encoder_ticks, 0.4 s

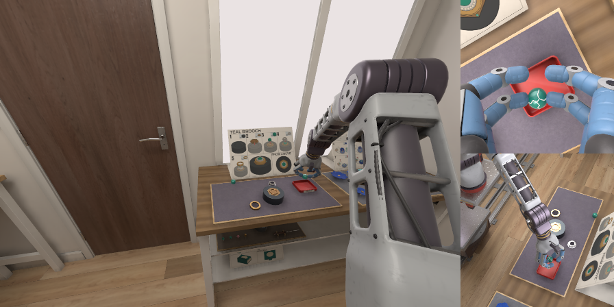R joints 27 39 88 1 30 90, 950 -328 885, 35 -17 -92, -46 -89 -1, 16, tips 18 -16 131, 18 16 131, -18 18 132, -18 -18 132. Torso joints 328. Camera 329 175 1332, 89 -14 -43, -16 -99 0
2357,2494,3047,2056,2391,3067,16,18,-16,131,18,16,131,-18,18,132,-18,-18,132,328

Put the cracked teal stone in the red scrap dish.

2362,2516,3048,2051,2365,3069,16,18,-16,131,18,17,131,-18,11,129,-18,-11,129,328
